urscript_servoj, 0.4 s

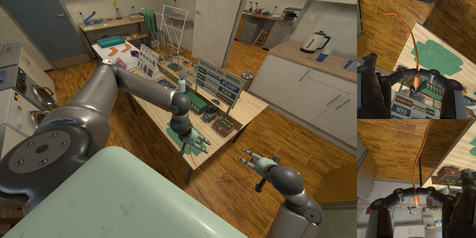R joints -5 -2 3 132 -56 -93 -36, 487 -192 260, 57 -5 -82, 5 100 -3, 1, tips 0 -13 129, 23 93 136, 0 6 131, -23 93 136. L joints 84 47 -100 135 -73 -29 92, 414 144 262, 29 -14 -95, -10 98 -18, 0, tips 0 12 129, 23 -86 141, 0 -6 131, -23 -86 141. Torso joints 915. Base. Camera 118 41 836, 53 34 -78, 53 -85 0
servoj([-0.0884, -0.0328, 0.0475, 2.2998, -0.9693, -1.6278, -0.6320]) # right
rq_move(254) # right
set_thumb([0.000, -0.013, 0.129]) # right
set_index([0.023, 0.093, 0.136]) # right
set_middle([0.000, 0.006, 0.131]) # right
set_ring([-0.023, 0.093, 0.136]) # right
servoj([1.4675, 0.8214, -1.7390, 2.3636, -1.2703, -0.5113, 1.5977]) # left
rq_move(254) # left
set_thumb([0.000, 0.012, 0.129]) # left
set_index([0.023, -0.086, 0.141]) # left
set_middle([0.000, -0.006, 0.131]) # left
set_ring([-0.023, -0.086, 0.141]) # left
set_torso([0.915])
set_base([0.000, 0.000, 0.0000])

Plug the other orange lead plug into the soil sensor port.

servoj([-0.0891, -0.0355, 0.0531, 2.2991, -0.9683, -1.6251, -0.6380]) # right
rq_move(255) # right
set_thumb([0.000, -0.009, 0.127]) # right
set_index([0.023, 0.092, 0.137]) # right
set_middle([0.000, -0.001, 0.127]) # right
set_ring([-0.023, 0.092, 0.137]) # right
servoj([1.4686, 0.8156, -1.7391, 2.3617, -1.2733, -0.5105, 1.6024]) # left
rq_move(255) # left
set_thumb([0.000, 0.008, 0.127]) # left
set_index([0.023, -0.086, 0.142]) # left
set_middle([0.000, 0.001, 0.127]) # left
set_base([-0.009, 0.107, -0.1180])
